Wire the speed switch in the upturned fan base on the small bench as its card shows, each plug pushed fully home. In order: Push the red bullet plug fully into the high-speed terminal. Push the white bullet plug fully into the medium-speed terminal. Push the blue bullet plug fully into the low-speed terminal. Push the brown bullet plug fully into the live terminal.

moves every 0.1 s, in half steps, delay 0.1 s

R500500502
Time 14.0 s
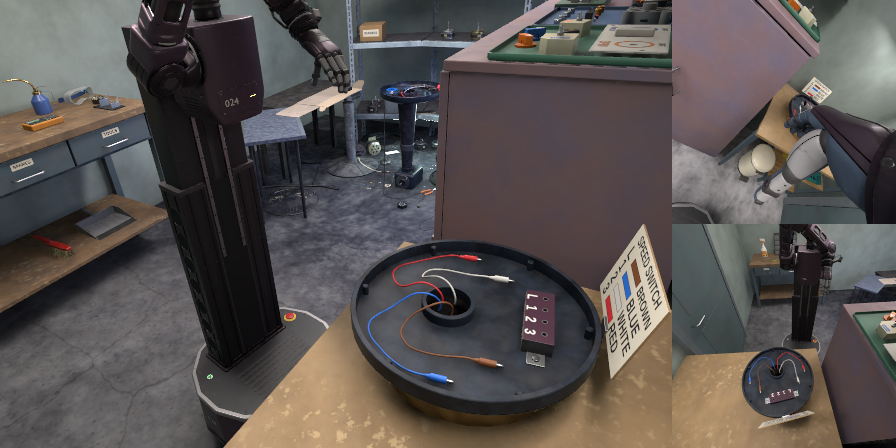C531 R492563508500600500574500433080t513490603i518589604m503590605r489590602l476588586e441483477

Rm500499500
Ri498500500m500484499r500491501l500498501
Ri496500500m500463488r500464495l502480506
Ri496500500m501452468r502446473l505455497
Ri497500500m502463463r502455456l506447474
Rm502482471l504465460
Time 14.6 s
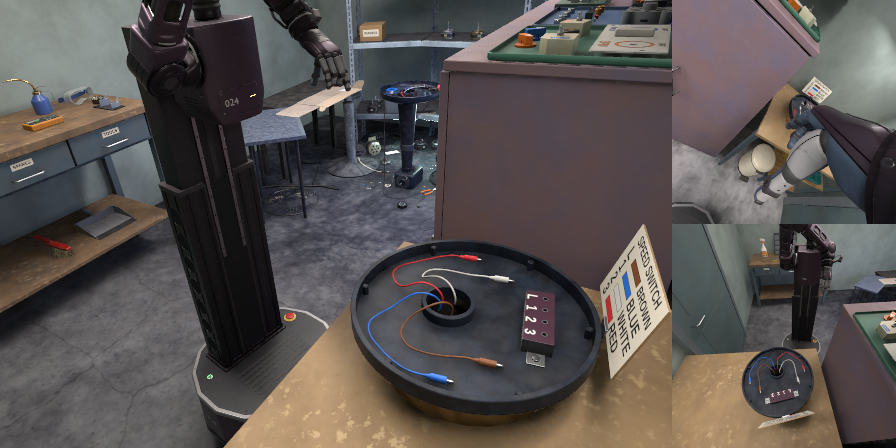C531 R492563508500600500574500433065t513490603i514589604m504546586r490545589l479556590e441483477

Rm501495487
Rm500498494l500501485
Rt500501500i500499500m500500496r500500495l500501496
R502498500504500498500t500504501i500496501l500500498
R506494503514502497500t500505501i500494501
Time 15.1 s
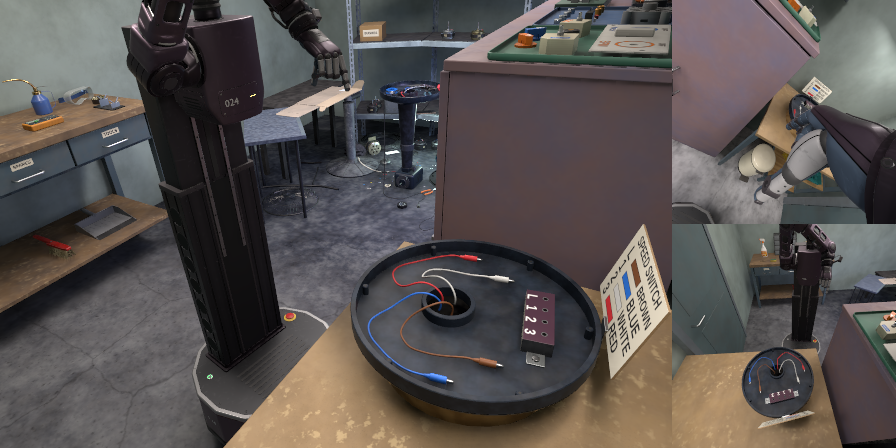C531 R492563508500600500574500433059t513490603i513588604m505536563r491533557l482533551e441483477

R510488503529506495500t500510502i500490502
R514482501545508492500t500527502i500474502m500500498r500500498l501500498
R518478500557512491500t500508501i500492501m500500499r500501500l501500500
R519476494563514490500t501520500i501481499m500500498r500501498l500500498
R520478482563518488500t500488498i500513498m500500501r500500501l500500501e460548410
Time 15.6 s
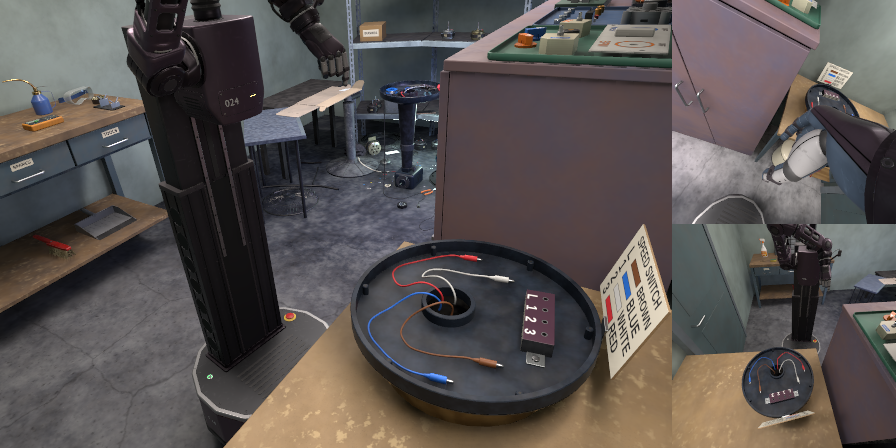C531 R496558509508592539569523432031t513509606i513568607m505537561r491534555l482533550e435490458

R519484466561524488500e454552413
R517488447559528489500e448558415
R514492433557532491500
R510502417555538493500
R501514404551542495500
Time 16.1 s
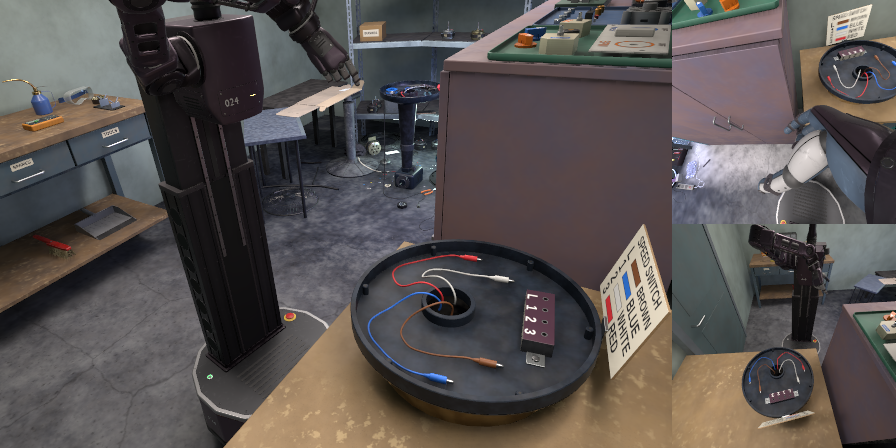C531 R500555498527563573557550435047t513498604i513580605m505537562r492534555l482533550e425502441

R493524399545544496500
R485530398538544500500
R479536400532544501500e422552471
R473540401528542503500e423546481
R465544406524540504500
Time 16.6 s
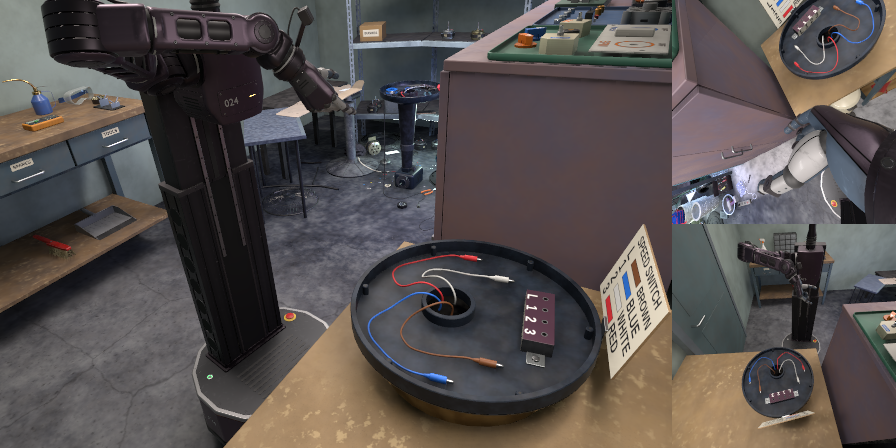C531 R498562469559534573532574440048t513497604i513580605m505537562r492534555l482533550e402521427

R456544410519540508500
R450546415515538509500
R445548419513538509500
R441550420511536511500e431532508
R439548422509536513500
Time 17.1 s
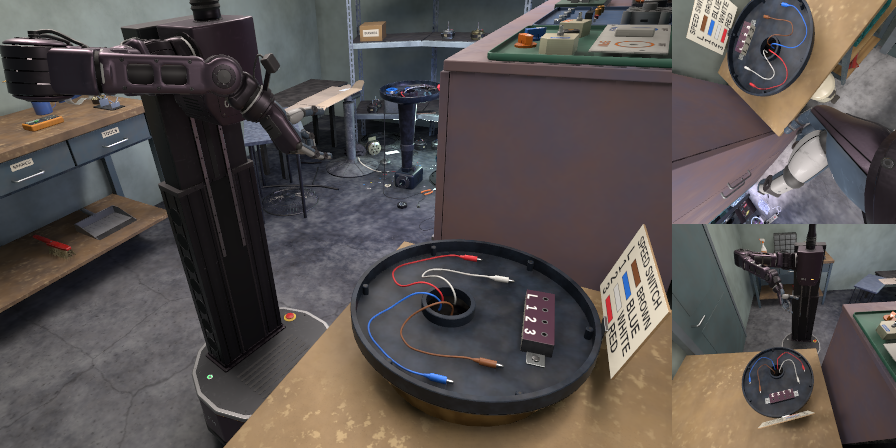C531 R487573448577529557509583445048t513497604i513580605m505537562r492534555l482533550e388530426

R434544428505536513500
R428542431503534514500
R422540436500532516500
R417538438500532518500
R415534442498532520500
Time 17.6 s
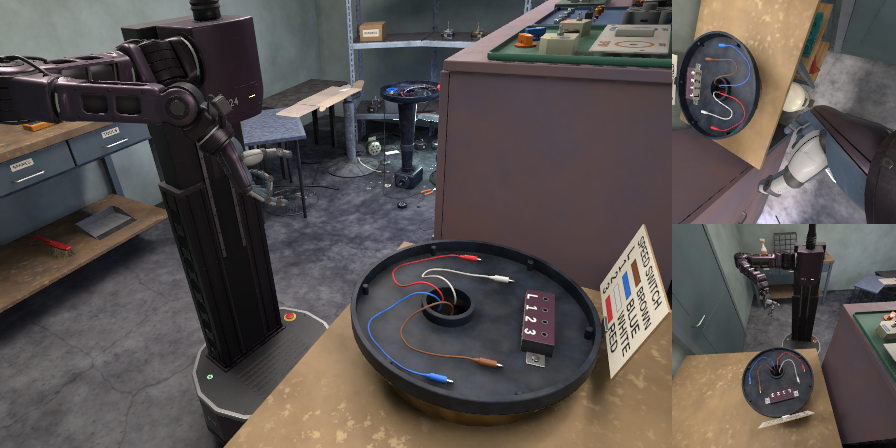C531 R469584428587537533483585449048t513498604i513580605m505537562r492534555l482533550e371538430

R413530442496532520500
R411526445494530522500
R409520447492530525500
R406510449487528527500
R404502453485526529500
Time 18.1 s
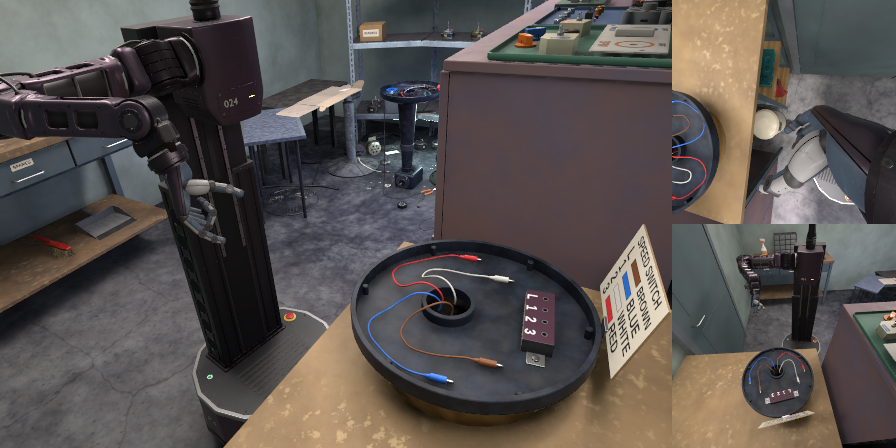C531 R444592411583556505452575454048t513498604i513580605m505537562r492534555l482533550e355547439

R413496460485522529500
R431492469486518525500
R446490475488514523500
R452488477488512521500e489494507
R462488480488508519500
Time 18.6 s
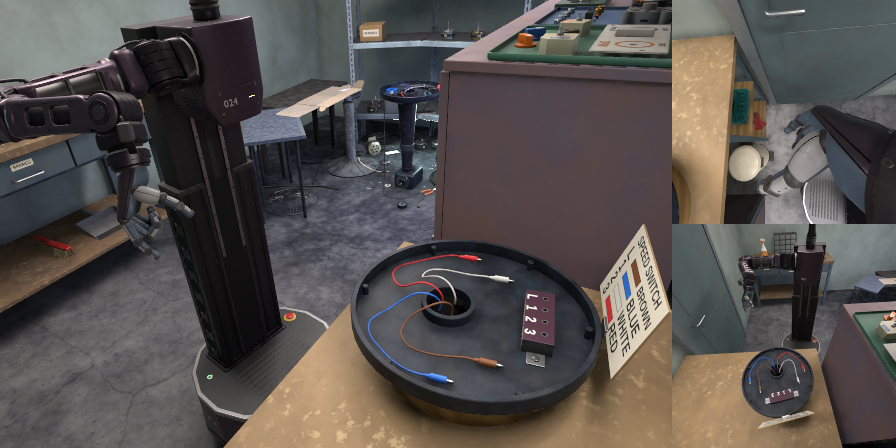C531 R425591402569571487431558455048t513498604i513580605m505537562r492534555l482533550e349549443

R475488488491504513500
R487488493493502511500e500478498
R489490493493502511500
R491490493493502511500e504472500
R489488493493502511500e500472500
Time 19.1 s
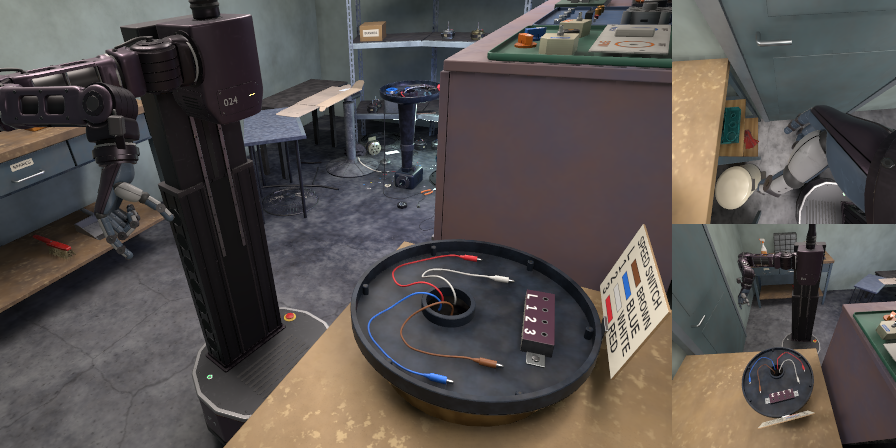C531 R420588399561577480425548454048t513498604i513580605m505537562r492534555l482533550e349545443

R486488495493502509500
R488488495493502509500e504468502
R489486493493502511500e504452502
R489488493493502511500e508456501
R491484491491500515500e512454499
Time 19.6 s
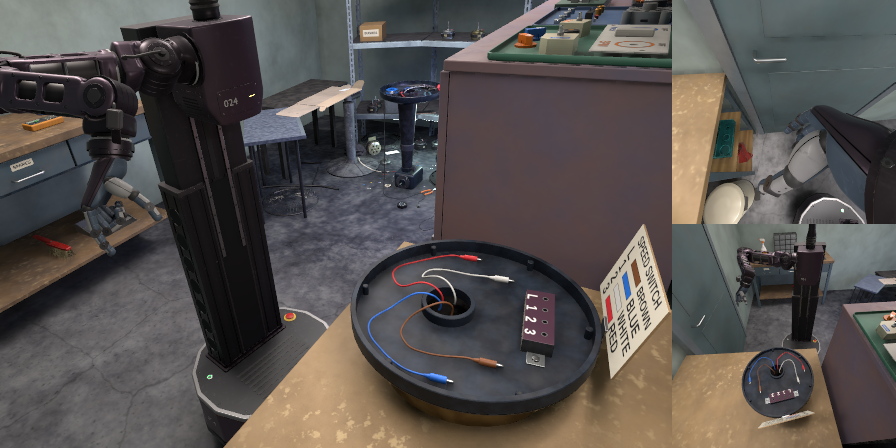C531 R416586397553581474420538453048t513498604i513580605m505537562r492534555l482533550e350537444

R495476489486496521500e522442496
R499472488481494528500e531432493
R503470488479494530500e541430492
R519466490477488536500e565412488
R543462492476480540500e602392487
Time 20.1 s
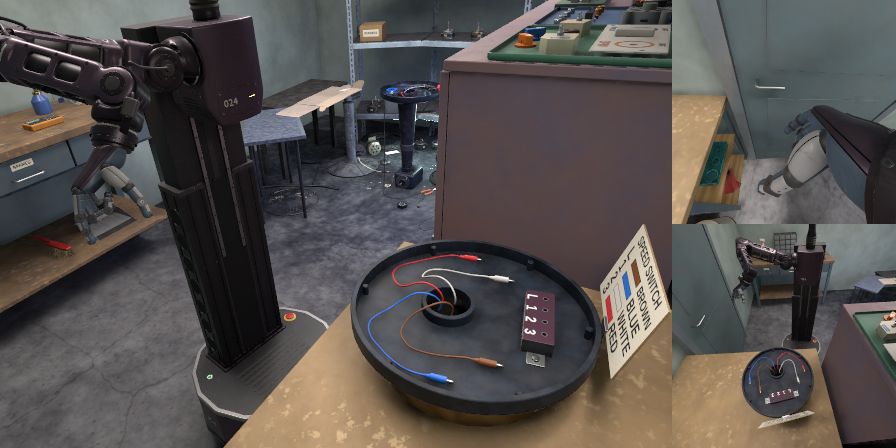C531 R415580393537586464417513446048t513498604i513580605m505537562r492534555l482533550e356522442

R553470497479478536500e609400492
R544482500486484525500e588432500
R520490500493492513500e548464504
R504496500
hold
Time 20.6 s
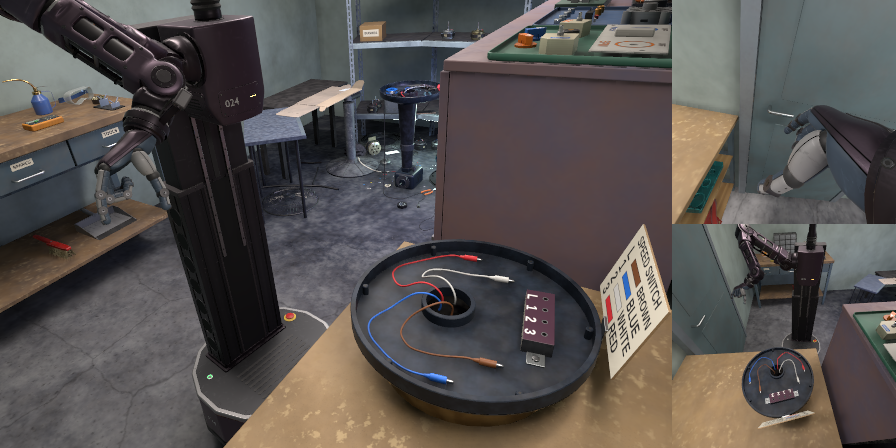C531 R423574392522587456425486436048t513498604i513580605m505537562r492534555l482533550e378502441

hold
hold
hold
R502498502
R502498504
hold
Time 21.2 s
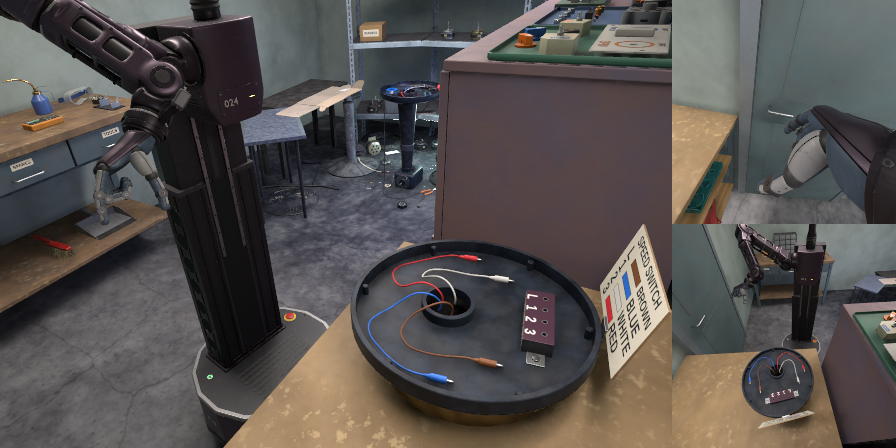C531 R423574392522587456425487436048t513498604i513580605m505537562r492534555l482533550e378502441

hold
R502498502
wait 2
B501500502
B504501510
B510503523
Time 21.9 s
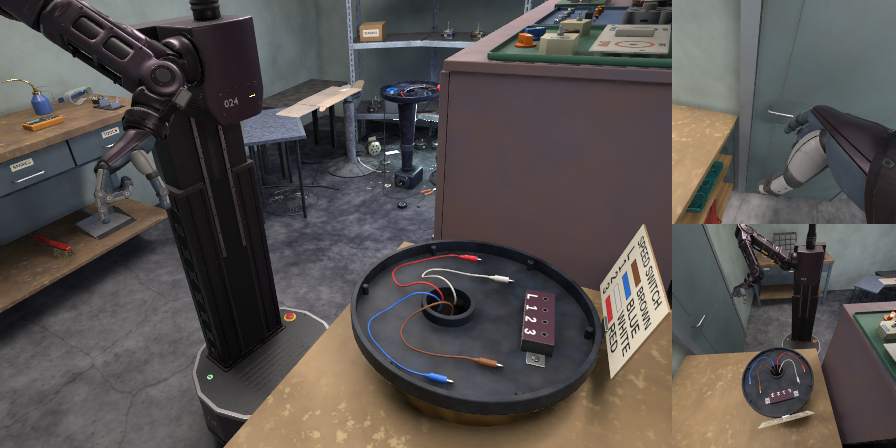C531 R425574392523587456425487435048t513498604i513580605m505537562r492534555l482533550e380501441

B516506537
B521508549
B524509558
B527511566
B530512571
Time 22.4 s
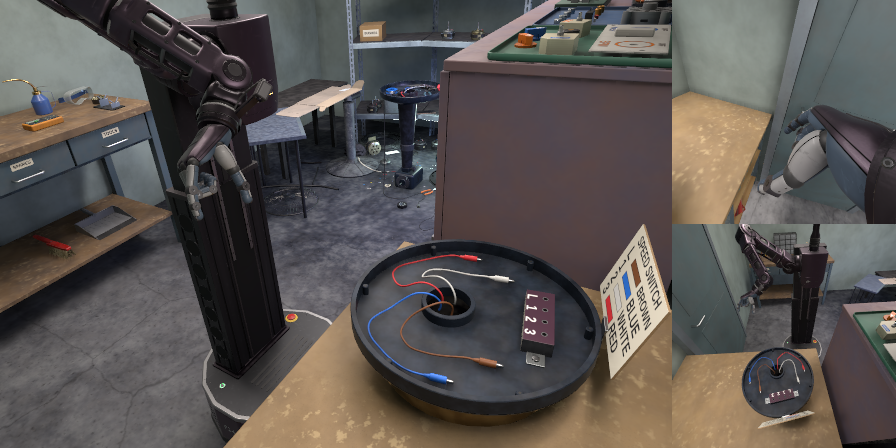C531 R465574392531587461439487422048t513498604i513580605m505537562r492534555l482533550e412501432

B531512574
B531512574
B529512571
B527511566
B524509558
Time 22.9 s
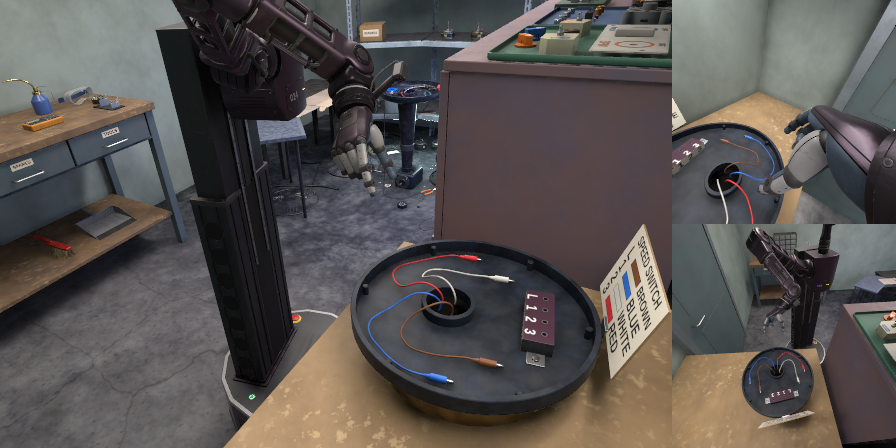C531 R521574406540587471463487408048t513498604i513580605m505537562r492534555l482533550e458501430

B520507547
B515505536
B509503522
hold
hold
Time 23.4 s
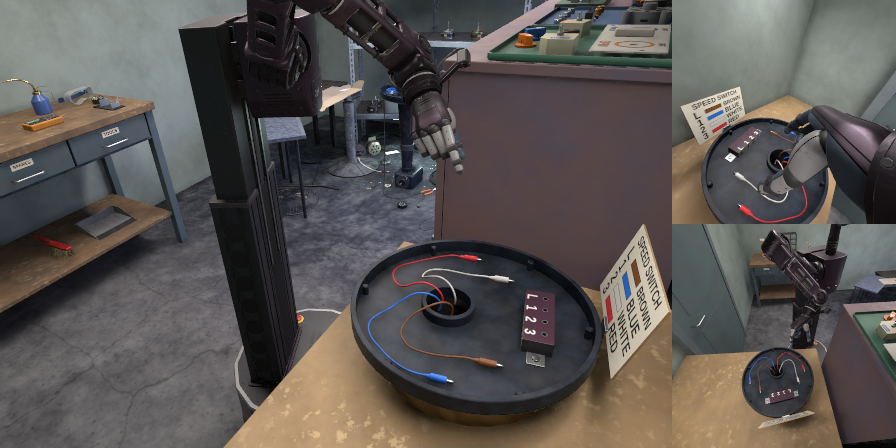C531 R543574417543587476474486405048t513498604i513580605m505537562r492534555l482533550e478501433

hold
hold
hold
hold
hold
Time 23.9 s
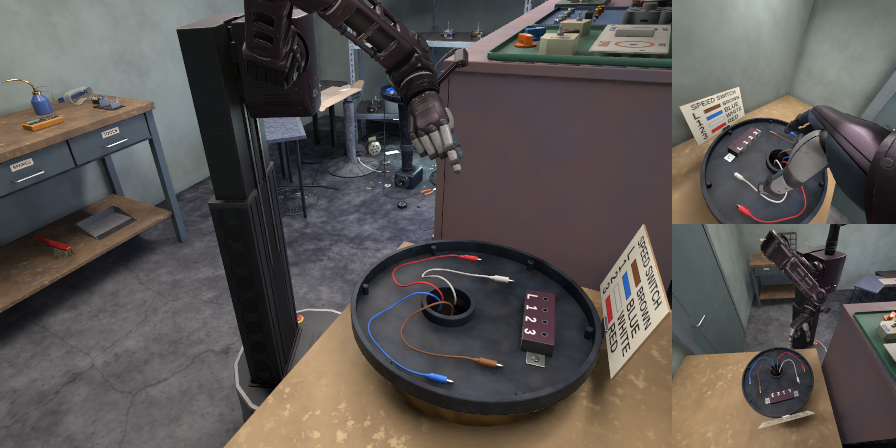C531 R542574417543587476473487405048t513498604i513580605m505537562r492534555l482533550e478501433

hold
hold
R500506502e498508500
R500518502e498520500
R500532502e498534498
R500544502e502544496
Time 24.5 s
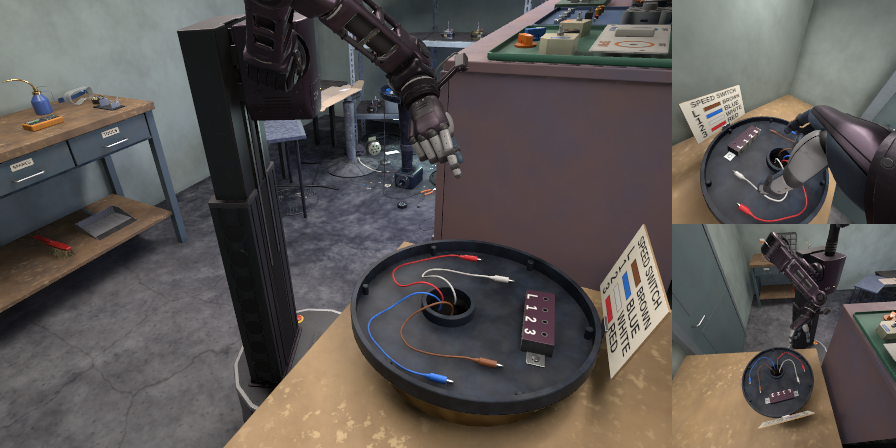C531 R542576417543587476473487405048t513498604i513580605m505537562r492534555l482533550e478503433

R500552504e504548496
R500550504e502548498
R502546502e500548498
R500542502e498546498
R500540502e498544500
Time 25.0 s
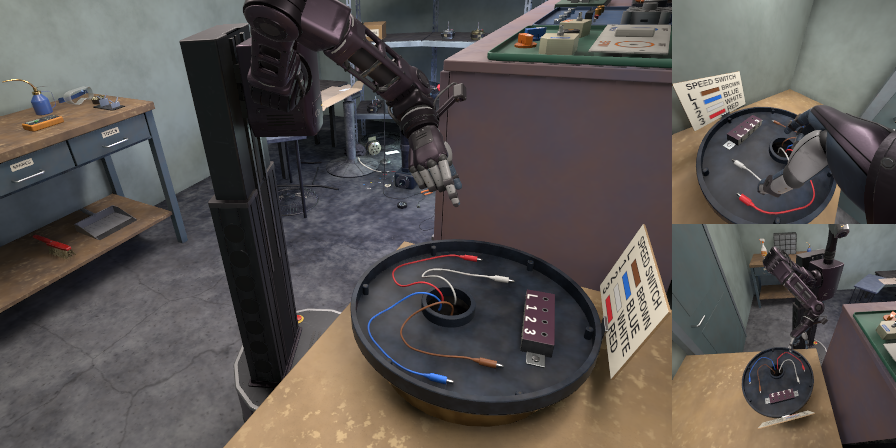C531 R542589417543587476473487405048t513498604i513580605m505537562r492534555l482533550e479514432

R500540502e498542500
R500542502e498544500
R500544502e498546498
R500542504e498546500
R500542504e498546500
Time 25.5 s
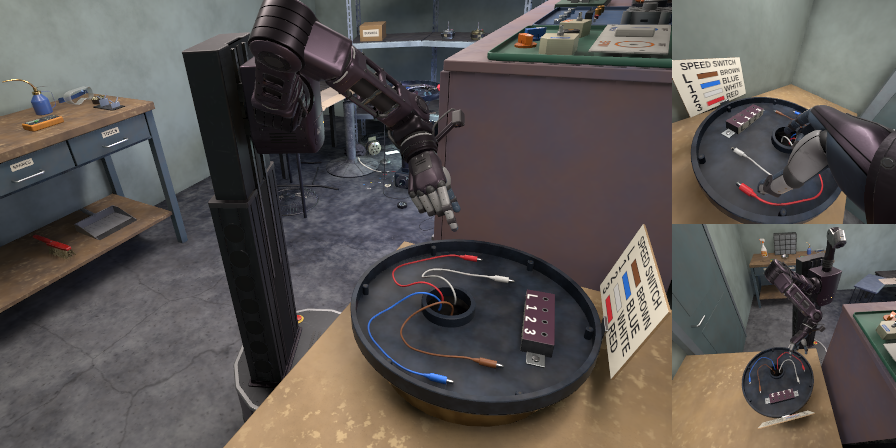C531 R542600417543587476473487405048t513498604i513580605m505537562r492534555l482533550e479526432

R500544502e498546500
R500542502e498546500
R500534502e494540501
R500520502e494528501
Re496512502
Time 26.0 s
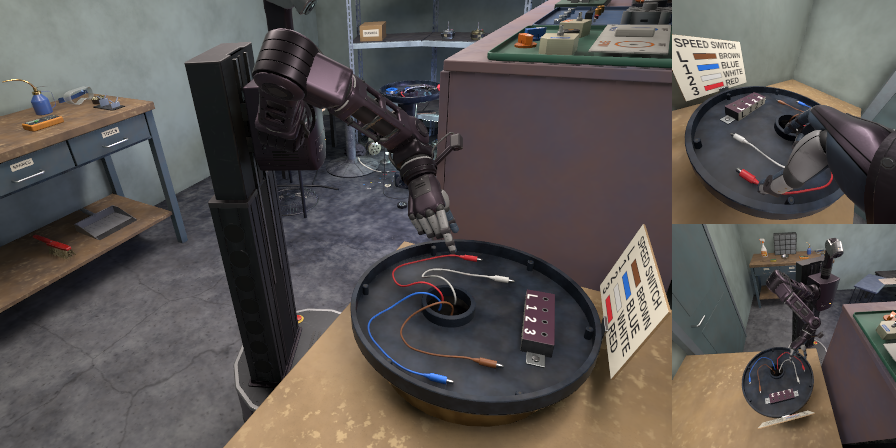C531 R542610417543587476473487405048t513498604i513580605m505537562r492534555l482533550e478537433

hold
hold
R504504500
R508508499500498500500e514496505
R514516495500496500500e523492512
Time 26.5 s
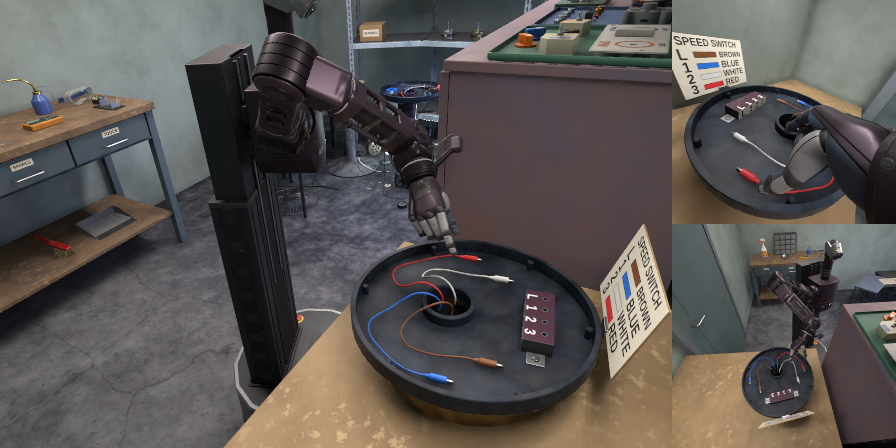C531 R543611417543587476473487405048t513498604i513580605m505537562r492534555l482533550e478538433

R521520492500494500500e525498508
R525524490500494500500e524512498
R525524490498494500500
R517526494500494500500
R510524497
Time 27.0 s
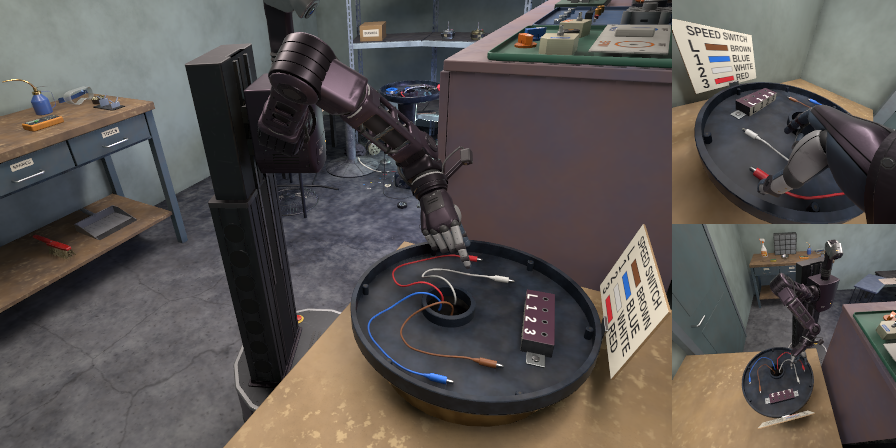C531 R549617414544587478479486403048t513498604i513580605m505537562r492534555l482533550e485540434

R502520496
R497516492
R493508485
R490502479
R488500475
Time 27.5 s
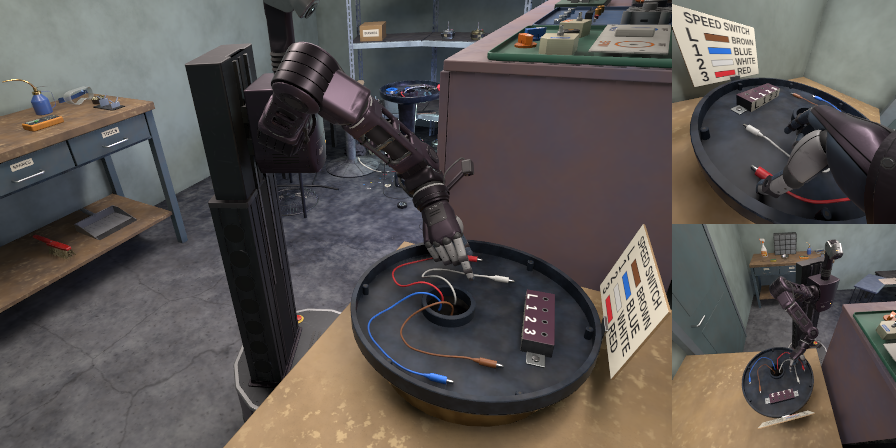C531 R548620411545587479479487403049t514496604i513580605m505537562r492534555l482533550e484542432

R486496479t498502500
R486484495498500500500
R487472511
R488472517
R493480513
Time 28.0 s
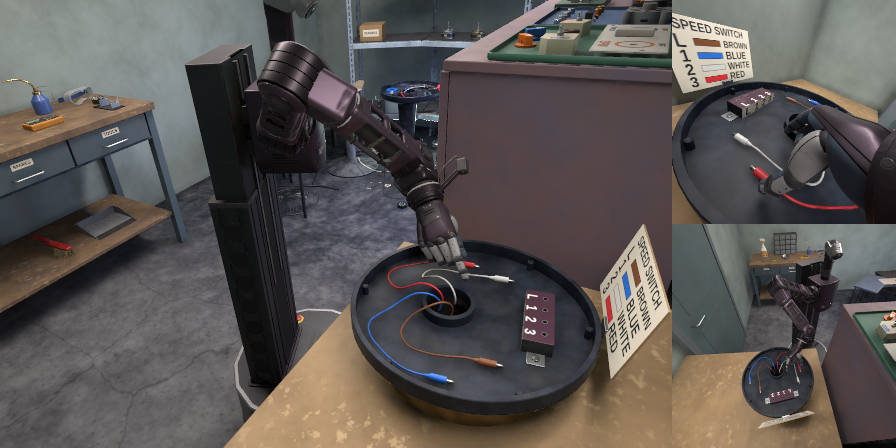C531 R545616409545587478479486403047t512498604i513580605m505537562r492534555l482533550e479540432

R495490506t501500500
hold
R500498502
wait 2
R502500504t500504496i499493492
R502502504502502500500t500510490i500489487
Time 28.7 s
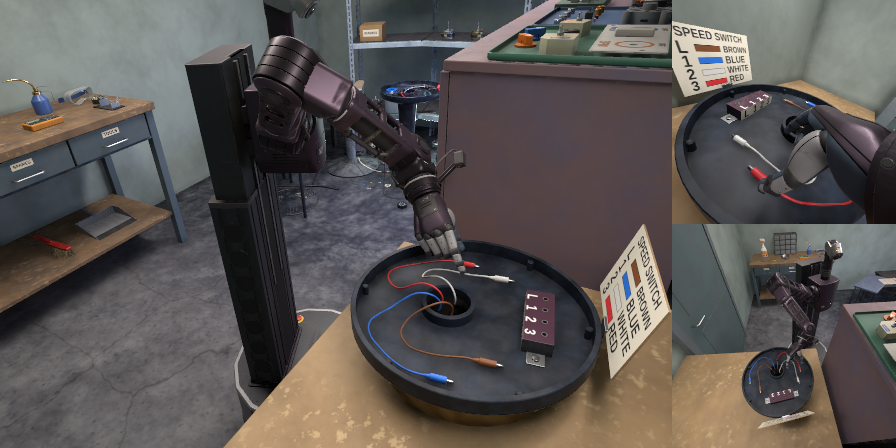C531 R544615410545587478479486403047t513498604i513580605m505537562r492534555l482533550e478539432

R503504506502506498500t500511487i500490487
R505506507504508498500t500510489i501492492
R507506509504508498500t500509494i501490497
R507506509504508496500t501510498i502488500
R505506509504510496500t500508499i500497499
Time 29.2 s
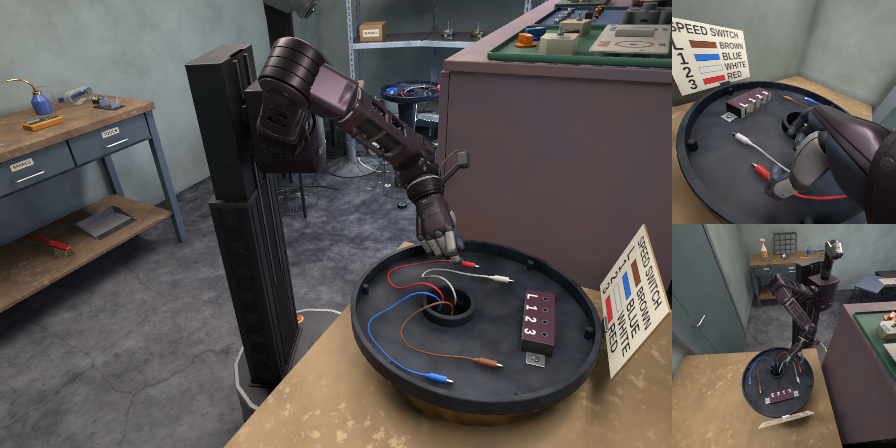C531 R546617411545587478474489404023t513514591i514563591m505537562r492534555l482533550e481540432

R505506509506510499500t501514496i502489495m500500498r500501498l500500498
R507506509506510499500t501505500i500497500m500500501r500501500l501500500
R507506509504508496500t500504499i501490497m500500499r500500499l500500499
R505508509504508496500t502513495i504482492m500500498r500500498l500500498
R505508509504510496500t500499501i500501501m500500501r500500501l500500501
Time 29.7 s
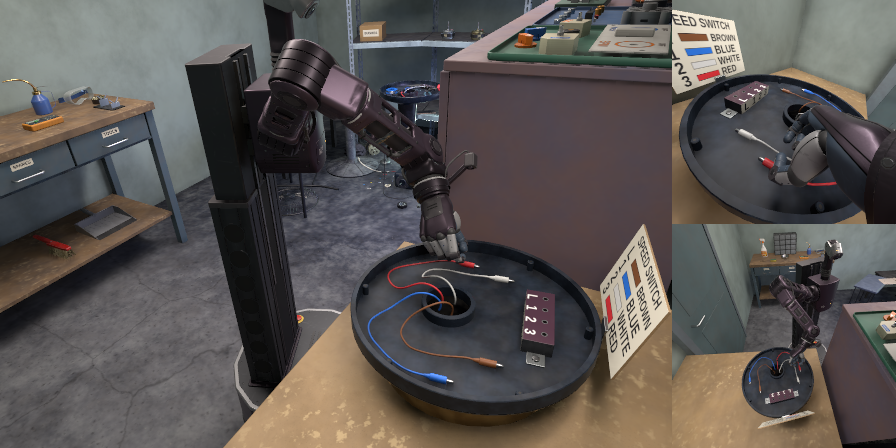C531 R547618413545587478466495406007t514525589i515552589m505537562r492534555l482533549e485541433

R505506509504510498500i498507504m500500501l500500501
R505506509504508498500r500500502
R505510509504506498500i499506502
R503512506504506498500
R502514504502504498500
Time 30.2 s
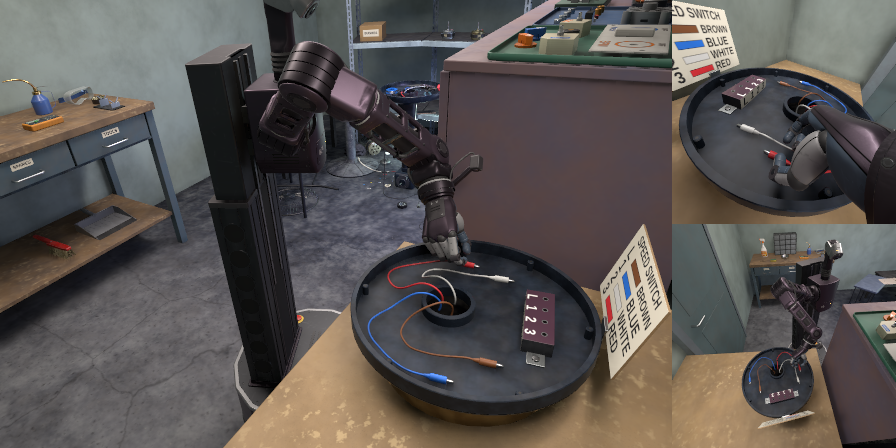C531 R548620414545587479459498409009t514524590i514555591m505537562r492534555l482533550e488542433

R502514504
R500516502
R500514502
R500510502
R500506502
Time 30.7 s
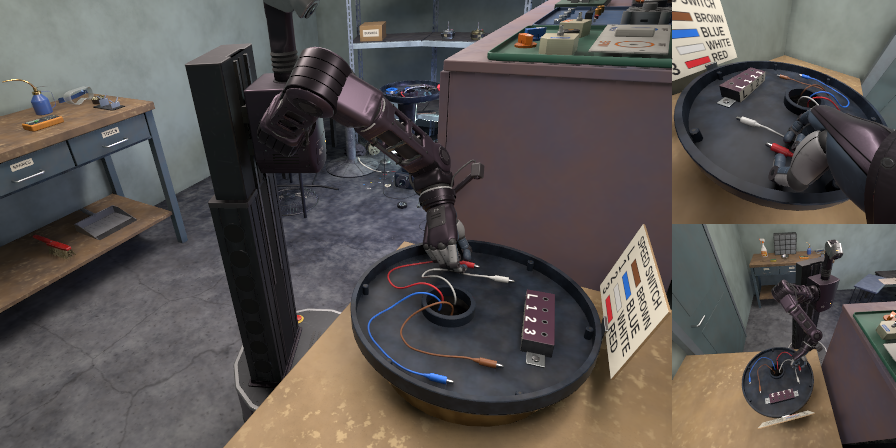C531 R549624415545587479458500409009t514524590i514556591m505537562r492534555l482533550e490544433

hold
hold
Rt500505500i500495500
hold
hold
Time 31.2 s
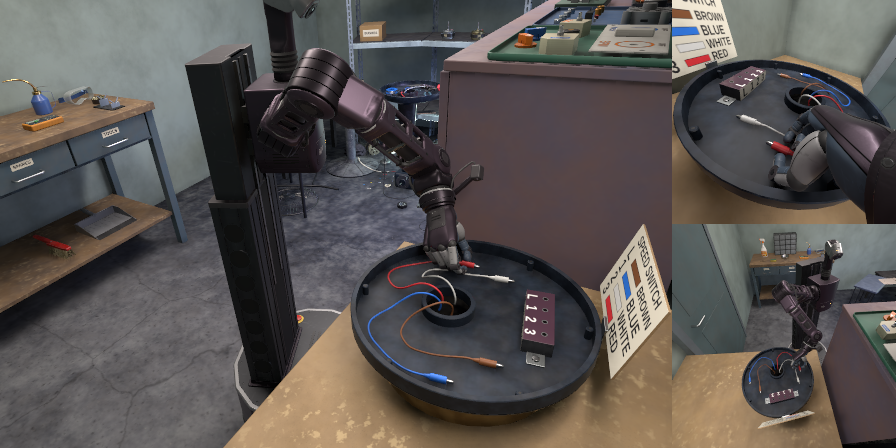C531 R549625415545587479458500409007t515526590i515554591m505537562r492534555l482533550e490545432

Ri501495500
hold
Rt499496500i500495500
Rt500497500i500499500
Rt500501499i500497498r500500499
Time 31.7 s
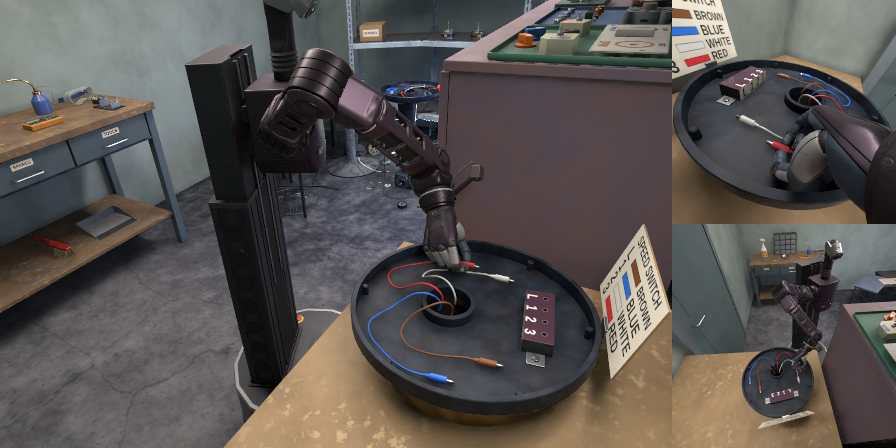C531 R549625415545587479458500409002t515527590i515548592m505537562r492534555l482533550e490545432

Rt500506498i501495497m500500497r500500497l501500498
Rt500508497i501494496
Rt500506498i501495498
Rm500500497r500500498l501500498
Rt500502500i500498500r500500498
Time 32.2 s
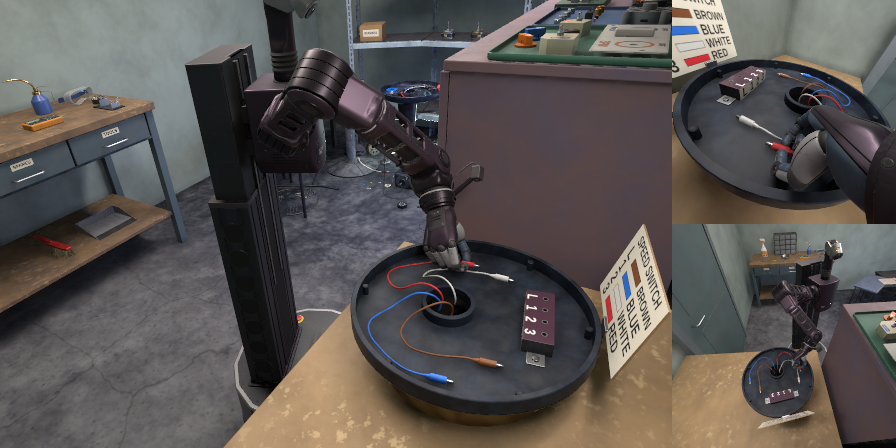C531 R549625415545587479458500409000t515529589i516547590m505537559r492534553l482533548e490545432

Rt500503499i500497499m500500497r500500498l500500498
Rt500504499i500496499m500500497r500500498l500500498
Rt500505498i501495498r500500498
R500500502t500506498i501494497m500500498r500500498l500500498
R500494502t501507497i502493496m500501498r500501498
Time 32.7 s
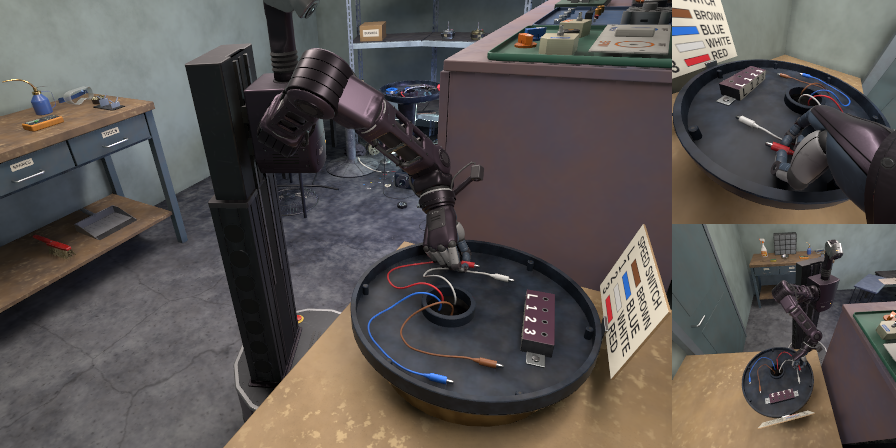C531 R549625415545587479458500409000t515529590i516547591m505537555r492534550l482533546e490545432

R500486502l500501498
R502468498498496504500i501494497
R505452490493490509500t500504499i499496499r500501499
R510440475486478525500t500503499i499497499l500501500
R516434459478466538500m500500501r500501500
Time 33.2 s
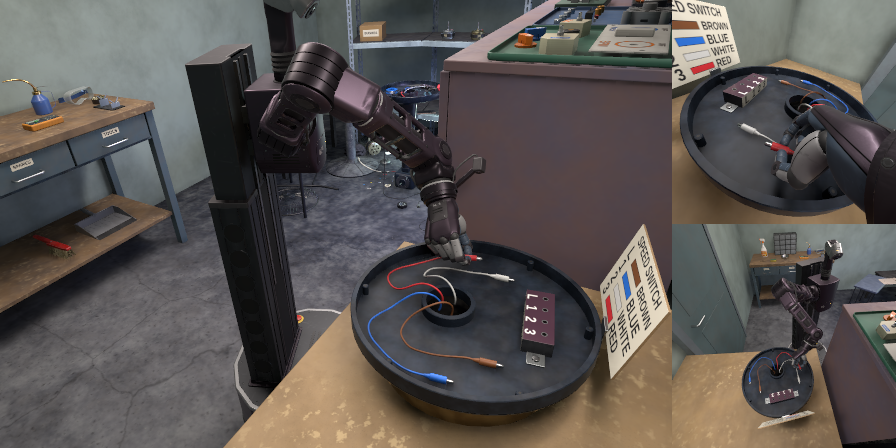C531 R549620414543588479461497408000t515529590i516547591m505538553r492535548l482534543e488542434

R519436448472458546500m500500502l500500501
R519444446471456548500t501504498i501496497e501482514
R519458446471456548500t501505498i501495497m500499500e500500500
R517470443471458548500t501506498m500500499l500501499e497514488
R517480443472458546500t501507497i501494497m500500498r499500499e499518486
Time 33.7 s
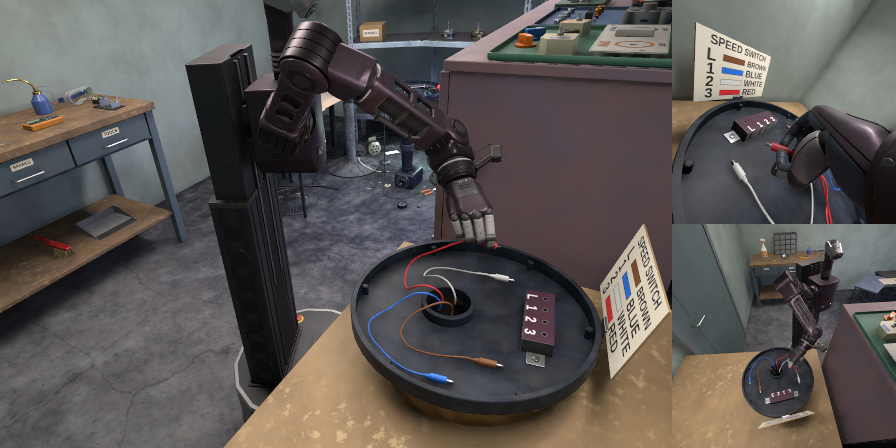C531 R554605399515593467505466406000t514529590i516546591m505537555r492536548l482534544e488537437

R517486443472456546500e500522484
R517490443471456548500t501508496i501493496e500522484
R515492443471456548500i501492496r500501499e505516490
R515494443472456546500
R517494445472456546500
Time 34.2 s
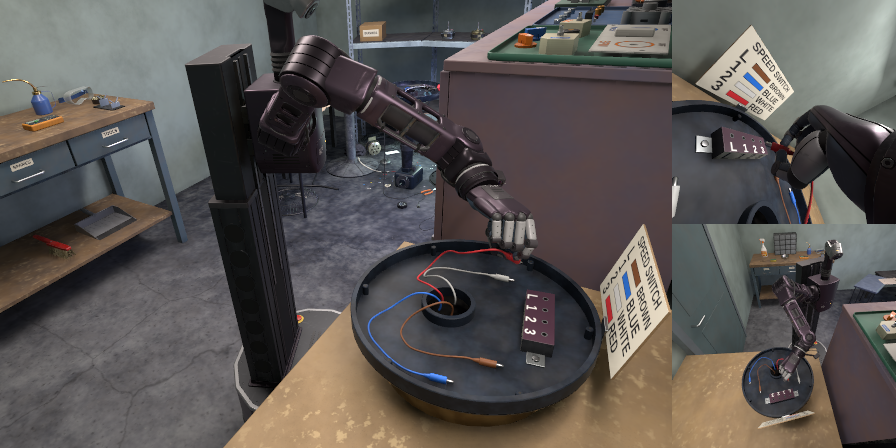C531 R557602385496586449549457424000t515529590i516547591m505537553r491536547l481535543e488541434

R517496445472456546500
R515500447472456546500
R513510451472458546500e511524489
R512518455472458546500e506534480
R511534469476462542500e508538481
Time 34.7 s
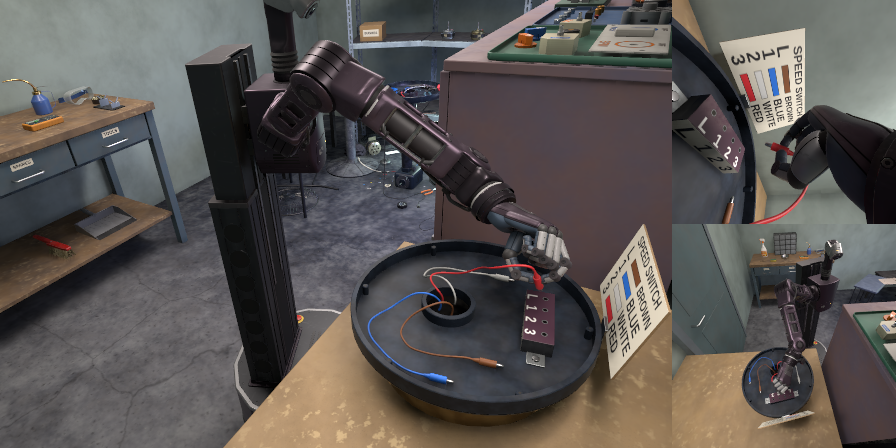C531 R562603369489565425589473464000t515529590i516546592m505537553r491536547l481535543e493545433

R508542481479466536500e511534485
R507538493484476525500
R504524496491484515500t500506498i501495497
R500512500t500504499i501497498
Ri501496498m500500501r500499501l501499501
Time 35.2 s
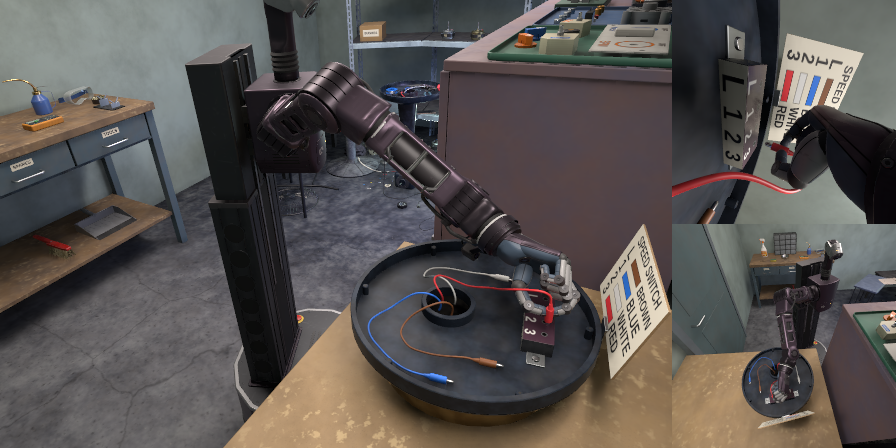C531 R564610364493551414599493488000t514529590i516546592m505537553r491536547l481535543e495551431

R498498502500500500500m500500502r500499502
hold
hold
hold
R500500502
R498502502
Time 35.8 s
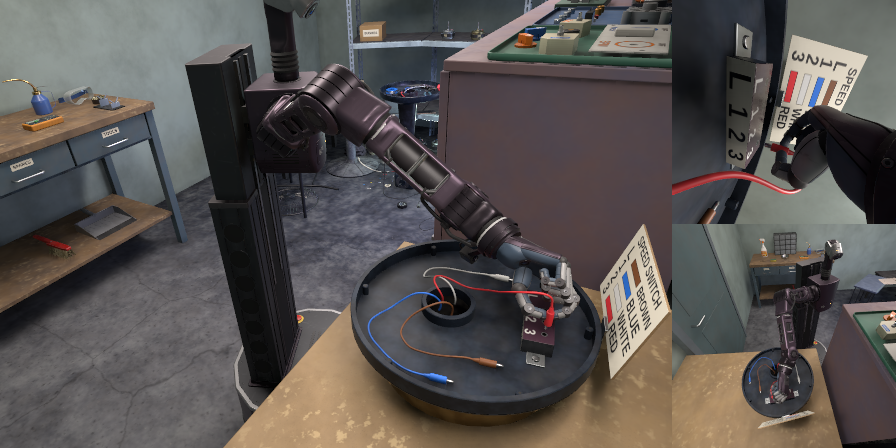C531 R564611364493551414599493488000t514529591i516547592m505537555r492535549l482534544e495551431

R498506502
R498510502
R498510502
R498508502
R498506504
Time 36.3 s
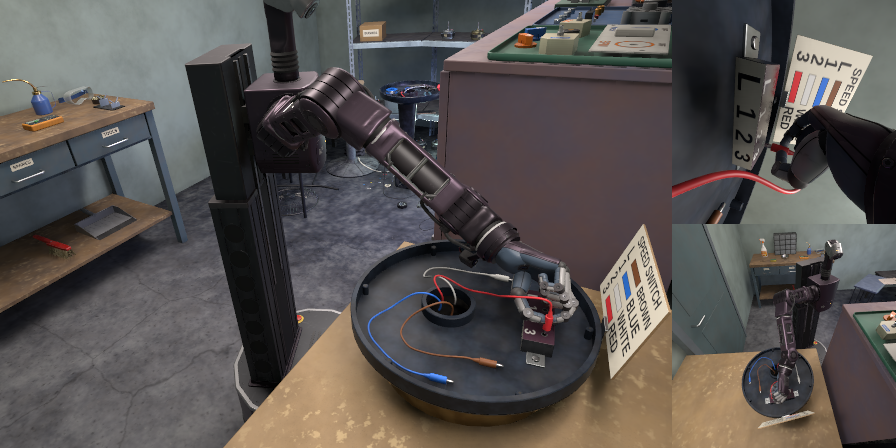C531 R563613364493551414599493488000t514529591i516547592m505537555r492535549l482534544e495552430

R500506502
R500506502
R498506502l500500501
Rt502505498i501495498
Rt502506497i501494497m500500499r500500499l500501500
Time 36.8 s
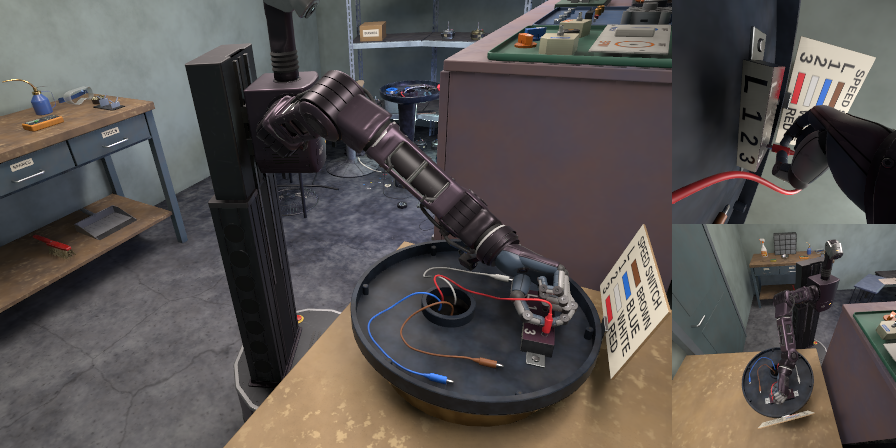C531 R563614364493550414599493488000t513529591i516547592m505537555r491535549l482534544e495553430

Rt502507497l500501499
Ri501493496m500500498r500501498
Rt502508496i501492495l500500499
Rt503514492i502486491m500500501r500501500
Rt505522486i504480484m500500501r500500501
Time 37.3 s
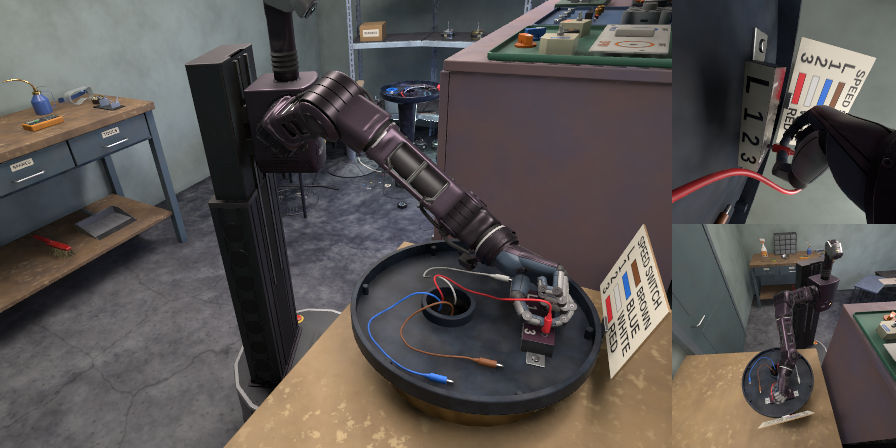C531 R563614364493551414599493488000t513529590i516547592m505537553r492536547l482535543e495553430

Rt505525482i505477480r500499500
R498504500m500500499r500500499
R498504500
R496508500
R496510502t506525481i506476479
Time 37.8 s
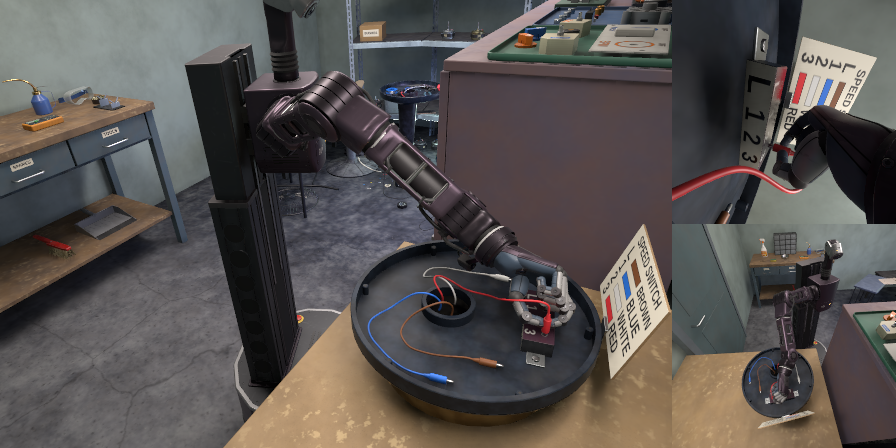C531 R563614364493550414599493488000t513530590i516547592m505537553r492536547l482535543e495554430

R496510502
R498512502
R498516502
R498518502
R498518502
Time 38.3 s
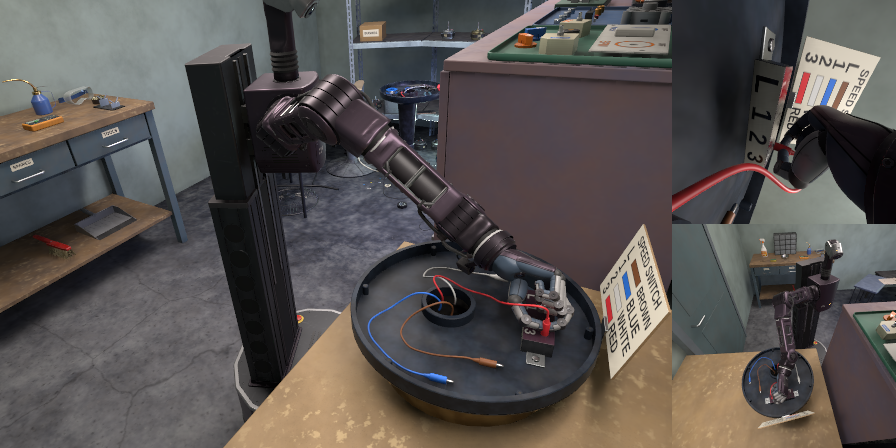C531 R563616364493550414599493488000t513531590i515547592m505537553r492536547l482535543e495555429

R498518502
R498520500
hold
hold
R500510500t507523483
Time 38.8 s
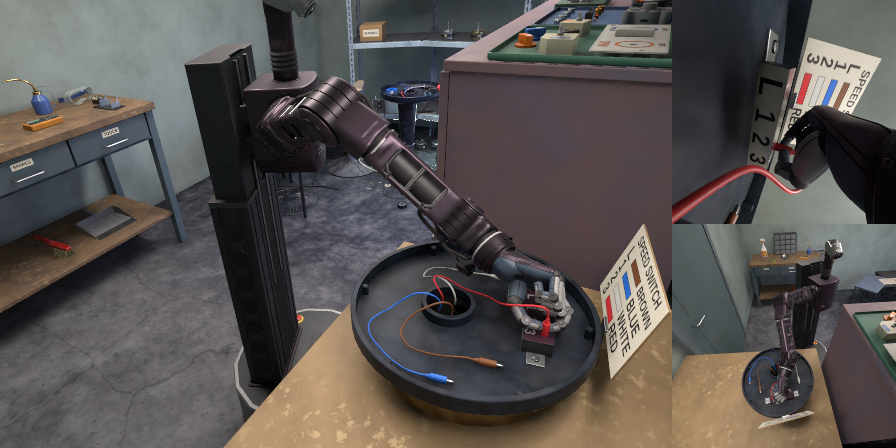C531 R563616364494550414599492488000t512532590i515548593m505537553r492536547l482535543e495555429

R500504502t505517489i504481486m500500502r500499501l500500501
R500502502t503504497i501495495m500500505r500499502l501498503
R500500504t502493501i499507499m500501506r500498507l501498506
R499498508500500500500t503491502i499509499m500498505
R500494516t502490502i499509500m500499504r500499505
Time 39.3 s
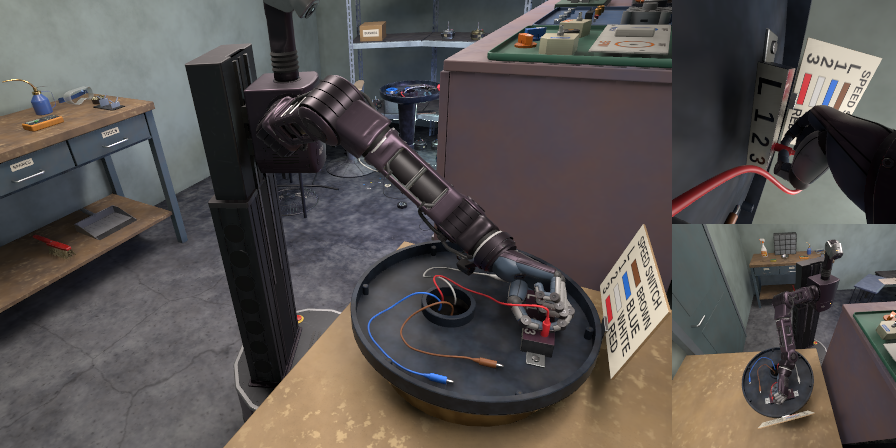C531 R563617364493551414599493488002t513529589i515550591m506538558r492534551l482533547e495554429

R501480528500502496500t501495500i499505500m500499503
R500466538505506492500t500499499i500501500m500500503r500500502l500500501
R496436538512520479500i500499500
R489416531521532466500
R487424531526540456500
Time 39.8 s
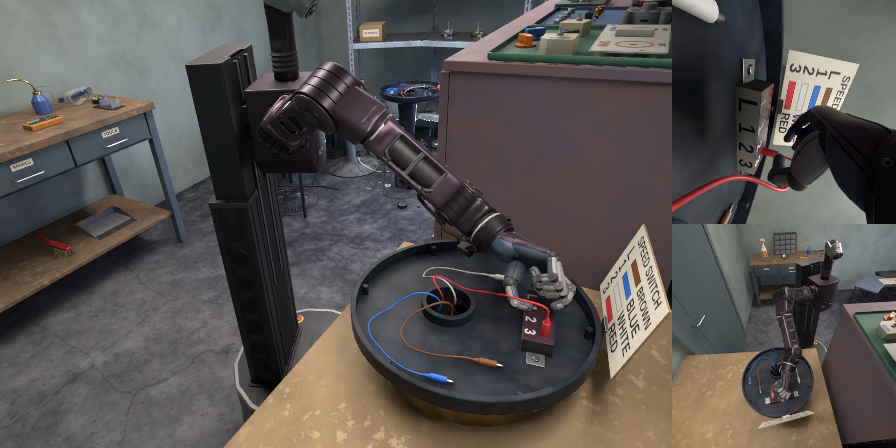C531 R563610371492554417597487482011t515523590i514556591m506536562r492534555l482533550e493548432

R489452535528544454500
R493476535528544454500
R494490538528544454500
R492498537528542454500
R492502539529542452500
